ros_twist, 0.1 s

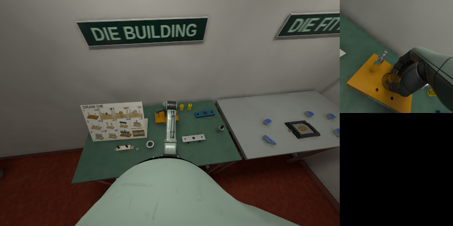R 710 -40 64, 1 1 -100, 100 3 1, 26, tips 19 33 149, 31 79 151, 7 77 150, -14 51 68. Base. Head -6 52. Camera 105 -8 846, 61 -6 -79, -10 -99 0

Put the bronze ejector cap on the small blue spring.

twist: {linear: {x: 0.001, y: -0.001, z: -0.011}, angular: {x: 0.00, y: 0.00, z: 0.00}}
gripper: {position: 0.011}
thumb: {thumb_x: 0.000, thumb_y: 0.000, thumb_z: 0.000}
index: {index_x: 0.000, index_y: 0.000, index_z: 0.000}
middle: {middle_x: 0.000, middle_y: 0.000, middle_z: 0.000}
ring: {ring_x: 0.000, ring_y: 0.000, ring_z: 0.000}
cmd_vel: {linear: {x: 0.000, y: 0.000}, angular: {z: 0.00}}
head: {pan: 0.00, tilt: 0.00}
